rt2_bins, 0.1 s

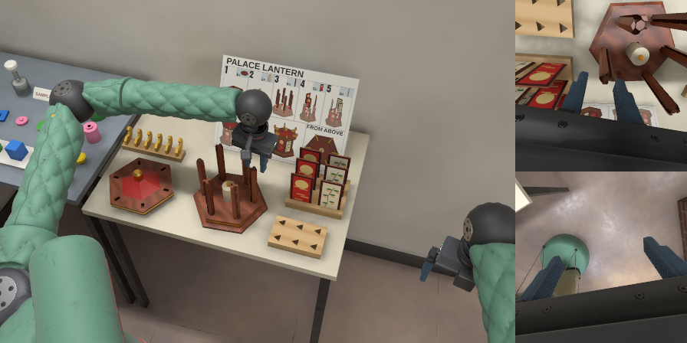R 510 -537 340, 0 0 -100, 0 -100 0, 110. L 692 14 200, 0 0 -100, -5 100 0, 36. Base. Camera -48 -439 1236, 54 33 -78, 50 -87 -2

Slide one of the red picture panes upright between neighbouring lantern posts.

0 128 128 128 128 128 128 0 133 120 131 128 128 156 172 128 128 128
